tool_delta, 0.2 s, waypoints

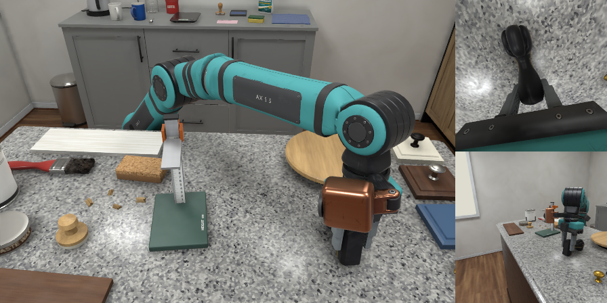R 214 477 419, 1 99 -11, 100 0 6, 42. Camera 523, 0 56 83, 100 1 0

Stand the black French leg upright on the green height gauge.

R503488464501482506494
